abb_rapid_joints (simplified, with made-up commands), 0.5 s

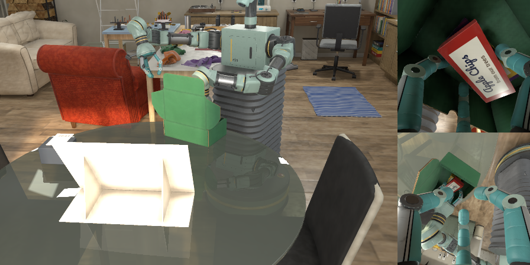R joints 95 44 -72 78 144 -113 -108, 575 -233 261, 8 43 -90, -99 -3 -11, 36, tips 0 -26 147, 22 13 147, -23 13 147. L joints 75 13 -72 76 115 -124 -93, 562 48 48, 0 0 -100, 96 -26 0, 69, tips 0 57 147, 22 -19 149, -35 -20 148. Torso joints 264. Base. Camera 1921 981 762, -74 -53 -41, -57 82 -2
T_ROB_R: MoveAbsJ [95.3,44.4,-72.2,78.0,144.2,-113.3,-107.9], v10, fine, tool0;
T_ROB_R: g_MoveTo 36.4;
T_ROB_R: Set_thumb [0.0,-26.2,146.8];
T_ROB_R: Set_index [22.4,13.2,147.0];
T_ROB_R: Set_middle [-22.8,13.3,147.0];
T_ROB_L: MoveAbsJ [74.5,13.0,-72.4,76.1,114.6,-123.8,-92.8], v10, fine, tool0;
T_ROB_L: g_MoveTo 68.7;
T_ROB_L: Set_thumb [0.0,57.3,147.0];
T_ROB_L: Set_index [22.5,-18.8,149.4];
T_ROB_L: Set_middle [-35.0,-20.2,147.8];
Set_torso [263.8];
Set_base [0.0,0.0,0.0];

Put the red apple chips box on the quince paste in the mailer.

T_ROB_R: MoveAbsJ [95.3,44.4,-72.2,78.1,144.2,-113.2,-107.9], v10, fine, tool0;
T_ROB_R: g_MoveTo 36.6;
T_ROB_R: Set_thumb [0.0,-25.8,147.1];
T_ROB_R: Set_index [22.4,12.8,147.1];
T_ROB_R: Set_middle [-22.7,13.2,147.0];
T_ROB_L: MoveAbsJ [74.6,12.9,-72.4,76.1,114.8,-123.9,-92.7], v10, fine, tool0;
T_ROB_L: g_MoveTo 109.9;
T_ROB_L: Set_thumb [0.0,62.8,146.5];
T_ROB_L: Set_index [55.1,-31.5,146.3];
T_ROB_L: Set_middle [-56.0,-32.5,146.1];
Set_base [0.1,0.2,0.0];
